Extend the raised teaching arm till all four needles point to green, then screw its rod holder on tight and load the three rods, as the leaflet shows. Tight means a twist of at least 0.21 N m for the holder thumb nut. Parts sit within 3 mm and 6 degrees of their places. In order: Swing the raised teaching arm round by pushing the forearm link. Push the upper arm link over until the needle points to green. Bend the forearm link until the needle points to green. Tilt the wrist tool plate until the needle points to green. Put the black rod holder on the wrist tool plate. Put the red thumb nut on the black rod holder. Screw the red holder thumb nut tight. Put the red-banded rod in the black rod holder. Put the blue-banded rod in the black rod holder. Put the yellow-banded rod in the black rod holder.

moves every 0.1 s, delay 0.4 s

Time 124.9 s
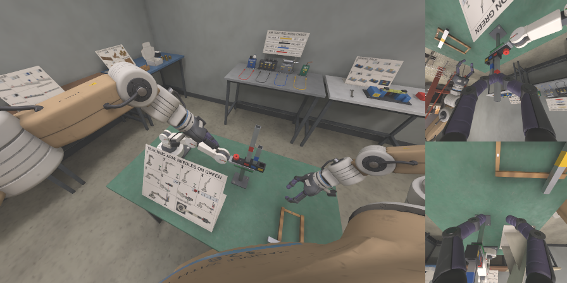C545 R582648316472595513457500410036t500473646i500526647e632541283 L502591337555580522460502591000t500508646i500499645e429535279

R489526454490500476500e418553544
R489525454492500479500e423550525
R490522459494500484500e434539511
R493517467496500491500e456526502
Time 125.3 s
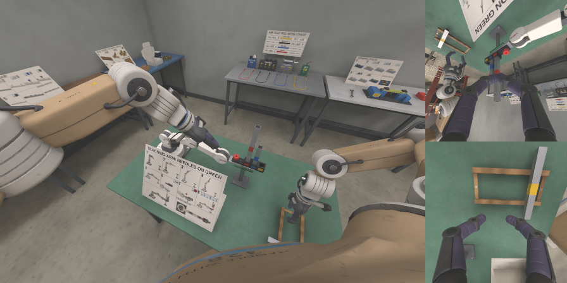C545 R580659299508600496457499410036t500473646i500526647e617555304 L502591337555580522460502591000t500508646i500499645e429535279

R496512477e479516497
R497506487
hold
hold
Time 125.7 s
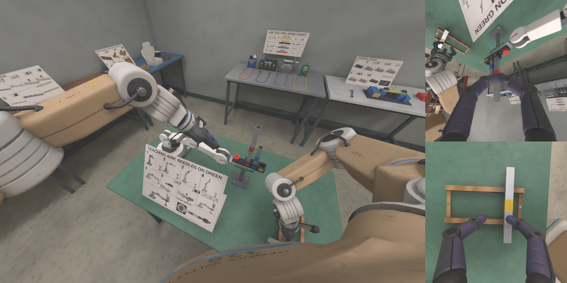C545 R578670280536592483457500410036t500473646i500526647e587575316 L502591337555580522460503591000t500508646i500499645e429535279

hold
hold
hold
R505509496i500499500
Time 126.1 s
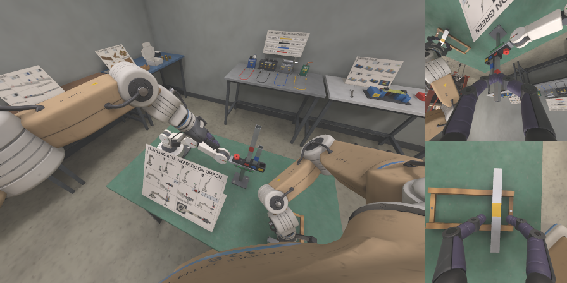C545 R577673274539590482458500409036t500473646i500526647e581580315 L503591337555580522460502592000t500508646i500499645e429535279

R510520494t500505499i500491498
R510520494t500501500i500499500
R507515496500500501500t500507498i500489497
R503508497t500499501i500503501
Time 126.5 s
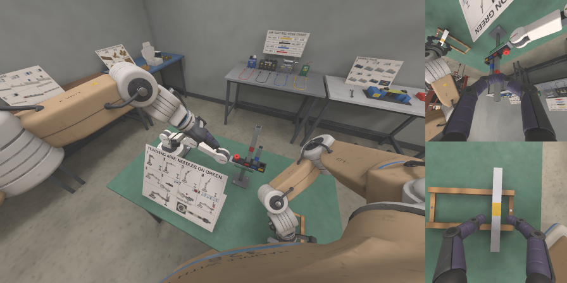C545 R576673274539591482458500409036t500473646i500526647e581579315 L503591337555580522460503591000t500508646i500499645e429535279

R501501498
hold
hold
R499499499t500505500i500495500
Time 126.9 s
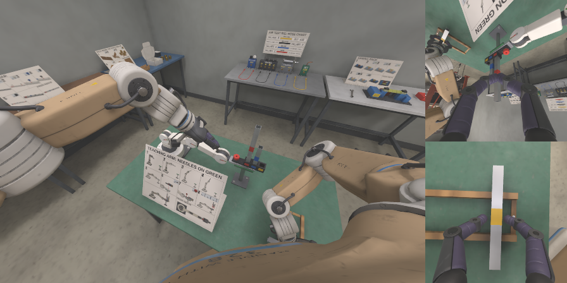C545 R580682273539590482458500409029t500476645i500521646e583583311 L503591337555580522460502591000t500508646i500499645e429535279

Ri500495500
Rt500506500i500495500
Rt500505500i500495500
Rt500505500i500495500
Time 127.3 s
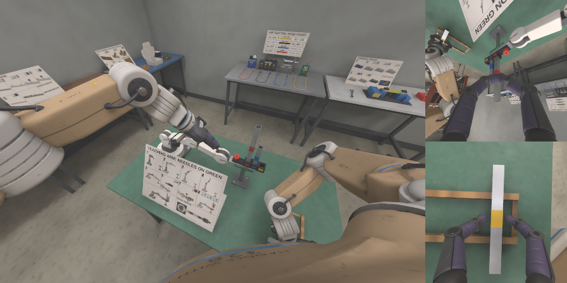C545 R581682272538591482458500409032t500475646i500524647e584583311 L502591337555580522460503591000t500508646i500499645e429535279

Rt500505500i500495500
Rt500501499i500498499
R499497499t500512495i500482492
R499488499t500523488i500467481
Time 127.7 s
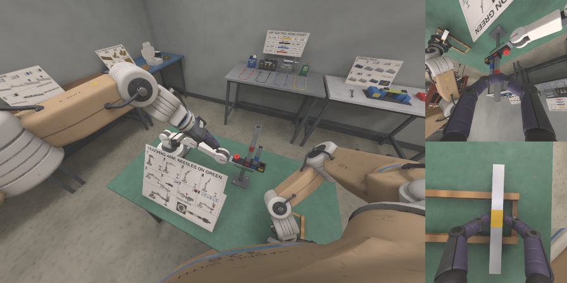C545 R580682272538591482458500409019t500482646i500518647e584583311 L502591337555580522460503591000t500508646i500499645e429535279

R500477499t500530483i500458473
R500464501i500460474
R500454507501500501500i500460474
R504450520503500505500
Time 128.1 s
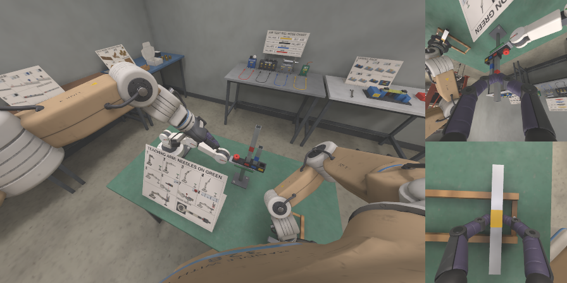C545 R580682272538591482457500410015t500484646i500516646e584583311 L502591337555580522460503591000t500508646i500499645e429535279

R507452532506500511500
R509457539508500517500
R509462540510500521500
R509466539511500524500
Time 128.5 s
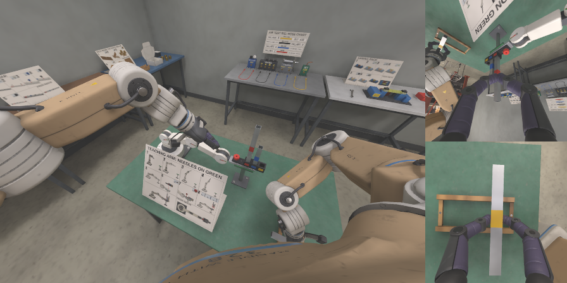C545 R581666275536592483458500409013t500486645i500515646e588576315 L502591337555580522460503592000t500508646i500499645e429535279

R507468539512500525500
R505468538513500526500
R504467537514500526500e524480426
R503466535514500526500e512490439
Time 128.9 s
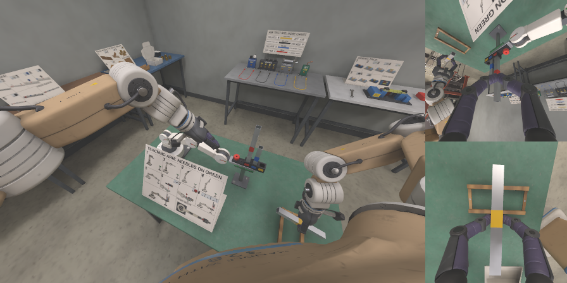C545 R584649292510599495457500410013t500486645i500515646e616553305 L503591337555580522460503592000t500508646i500499645e429535279

R503465533514500526500e505495453
R501463531514500526500e502498466
R498462528513500526500e499505477
R493461529513500525500
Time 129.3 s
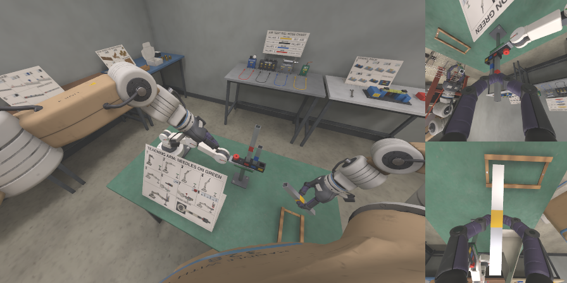C545 R585635309474596512457500410013t500486645i500515646e635538272 L502591337555580522460503591000t500508646i500499645e428535280

R486461532513500526500
R474471534512500524500
R464482537511500522500
R460492534507500515500
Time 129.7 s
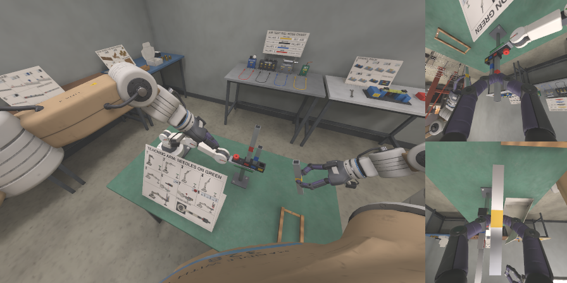C545 R583620323441575529457500410013t500486645i500515646e636538256 L502591337555580522460503591000t500508646i500499645e429536279

R460499530504501507500
R467504520502501502500e493499540
R477506511501501501500e493494533
R488504503
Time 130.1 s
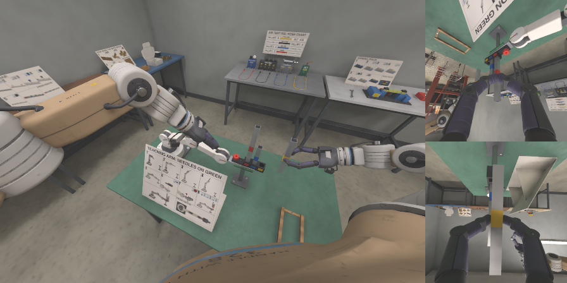C545 R571609339420547538457500410013t500486645i500515646e636544260 L502591337555580522460502591000t500508646i500499645e428535280

R495501500
hold
hold
R499498498
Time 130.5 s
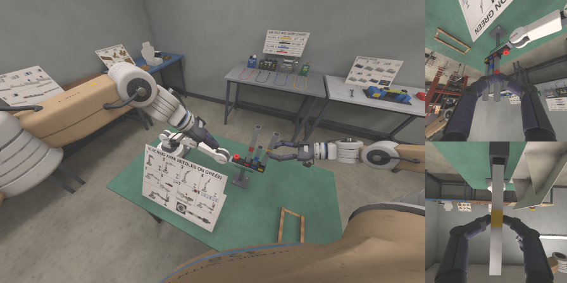C545 R559611347418542539457500410013t500486645i500515646e634544276 L502591337555580522460502591000t500508646i500499645e429536279

hold
hold
hold
R500499498
R502500498499499499500
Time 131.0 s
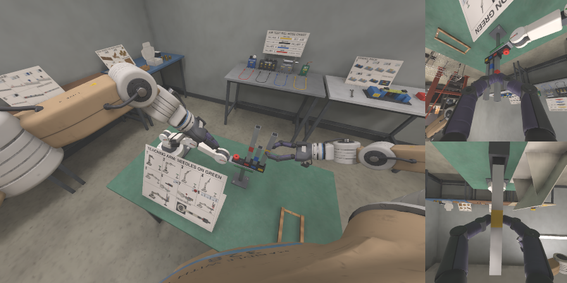C545 R558612347418542539457500410013t500486645i500515646e633544278 L502591337555580522460503591000t500508646i500499645e429536279

R502501498
R501502499
R500502499
R499503498
R499504498e498497512
R499504498
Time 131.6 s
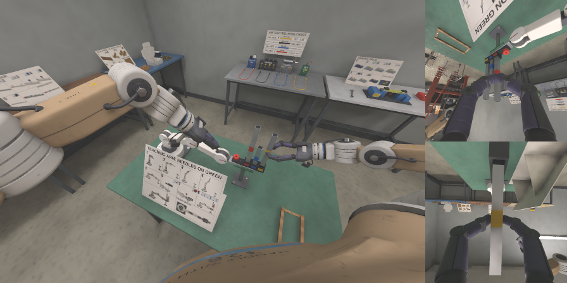C545 R559613347418543538457500409013t500486645i500515646e633544278 L502591337555580522460502591000t500508646i500499645e429536279

R499504498
R499503499
R500504498
R500504498
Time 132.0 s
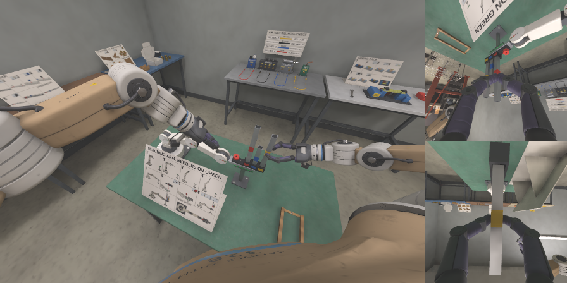C545 R559615347418543538457500410013t500486645i500515646e633543280 L502591337555580522460502591000t500508646i500499645e429536279

R499503498
R499503498
R499504499
R499504499
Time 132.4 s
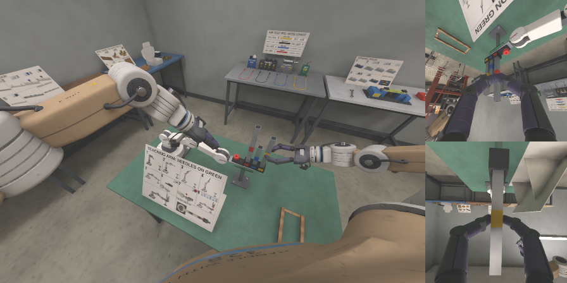C545 R559617347418543538458500409013t500486645i500515646e632543283 L502591337555580522460502591000t500508646i500499645e429535279

R499504498
R500504498
R500503498
hold
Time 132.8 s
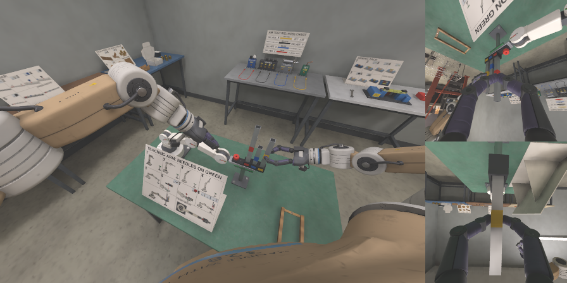C545 R559620347418543538457500410013t500486645i500515646e631544285 L502591337555580522460502591000t500508646i500499645e429535279

hold
hold
R499498499
hold
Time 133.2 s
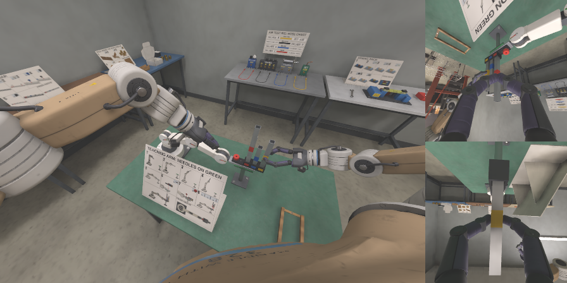C545 R559622347418543538458500409013t500486645i500515646e630544287 L502591337555580522460502591000t500508646i500499645e429535279

hold
hold
hold
hold
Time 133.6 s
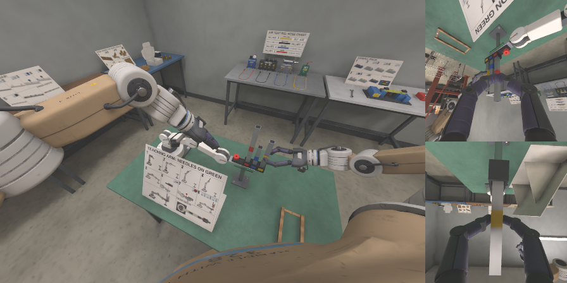C545 R559622347418543538457500410013t500486645i500515646e630544287 L502591337555580522460503591000t500508646i500499645e429535279

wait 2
Rt500527485i500459474
Rt500514494i500477490 L498496497
R499499498t500501500i500499500 L495493496
R499500498t500498500i500502500 L492490495
Rt500496500i500504500 L491487495
R500499498t500489500i500510500 L491486494
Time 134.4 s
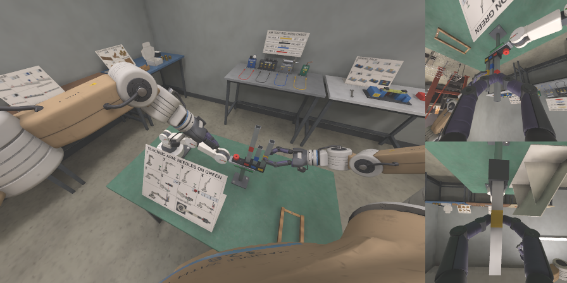C545 R559622347418543538457500410013t500486645i500515646e630544287 L502591337555580522460503591000t500508646i500499645e429535279

R501497498t500484500i500515500 L491487494
R505495496t500488500i500511500 L492488495
R511491493t500495500i500506500 L493489495
R518488489i500501500e507493484 L494491495
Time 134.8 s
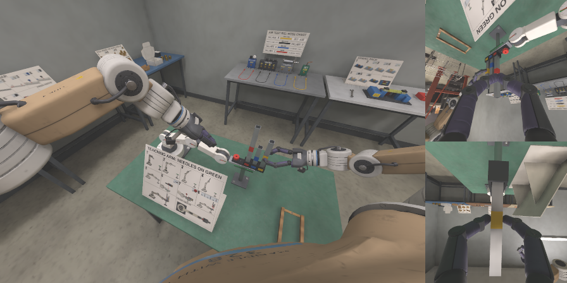C545 R559622347418543538457500409019t500483645i500518646e630545287 L500587336555580522460502591000t500508646i500499645e426534279

R525485485e508489480 L495493495e501496499
R531483480 L497495496
R534484475
R532484474
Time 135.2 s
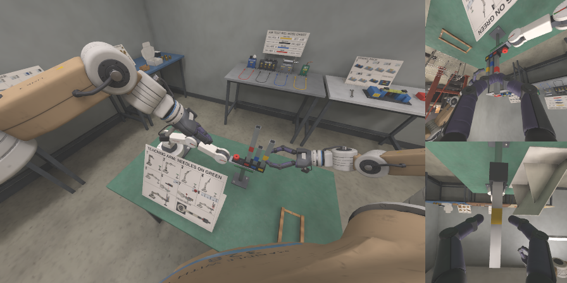C545 R563620345418543538457500410045t500469646i500531646e631544284 L496582335555580522460502591000t500508646i500499645e422532278

R528487475
R522490480
R516492485
R509495491
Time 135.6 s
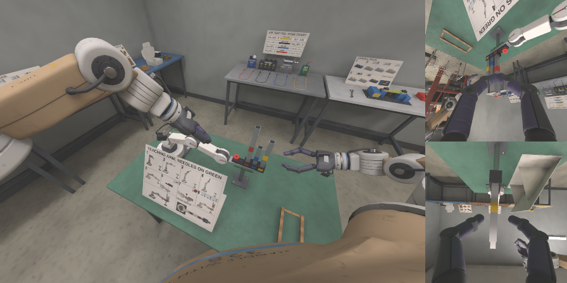C545 R577614336419544539457500410045t500469646i500530646e635538272 L495581334555580522460502591000t500508646i500499645e421531278

R503497495
hold
hold
hold
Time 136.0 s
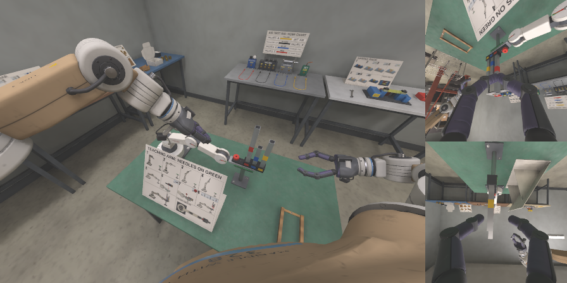C545 R586611329419544539457500410045t500469646i500530646e636533263 L495581334555580522460503591000t500508646i500499645e421531278

hold
L498499498
hold
hold
L499498498
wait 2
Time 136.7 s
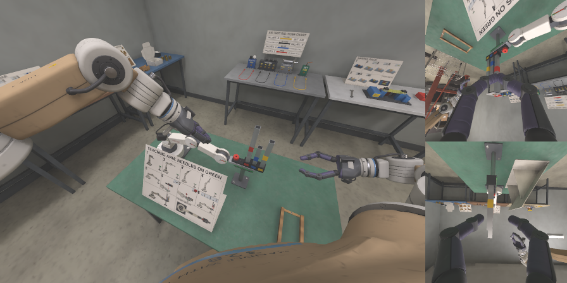C545 R586611329418543538457500410045t500469646i500530646e636533262 L495581334555580522460502591000t500508646i500499645e421531278

hold
hold
hold
hold
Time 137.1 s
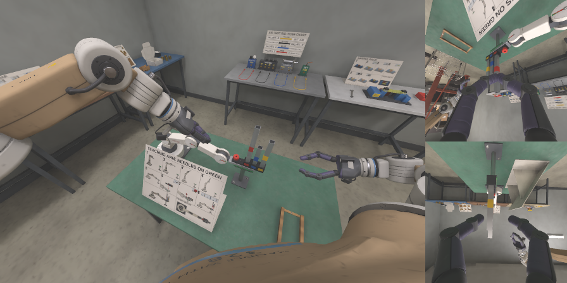C545 R586611329418543538457500410045t500469646i500530646e636533262 L495581334555580522460503591000t500508646i500499645e421531278

L499499498
hold
hold
hold
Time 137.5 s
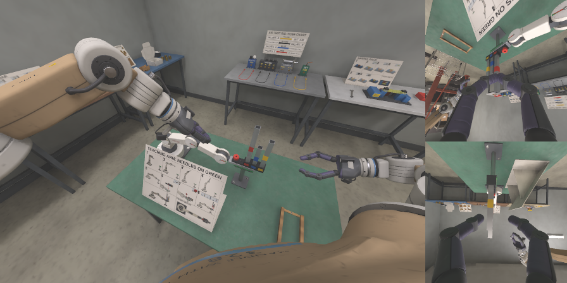C545 R586611329418543538457500410045t500469646i500530646e636533262 L495581334555580522460503591000t500508646i500499645e421531278

done
